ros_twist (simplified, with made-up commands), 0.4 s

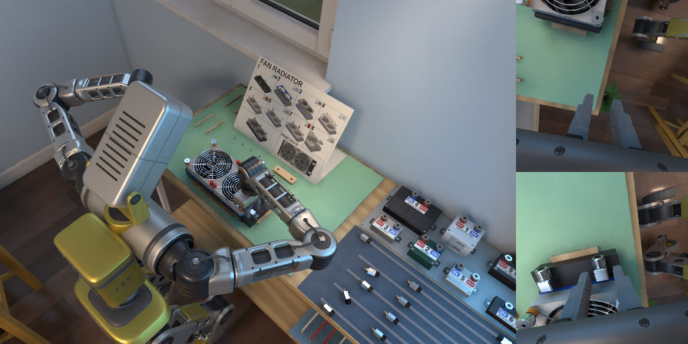R 368 -102 858, 0 0 -100, -100 4 0, 31. L 332 301 968, 0 0 -100, -100 4 0, 24. Base. Camera -138 -571 1938, 46 41 -79, 66 -75 0

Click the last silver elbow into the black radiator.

right_twist: {linear: {x: -0.081, y: -0.106, z: 0.168}, angular: {x: 0.00, y: 0.00, z: 0.00}}
right_gripper: {position: 0.031}
left_twist: {linear: {x: 0.000, y: 0.000, z: 0.000}, angular: {x: 0.00, y: 0.00, z: 0.00}}
left_gripper: {position: 0.024}
cmd_vel: {linear: {x: 0.000, y: 0.000}, angular: {z: 0.000}}
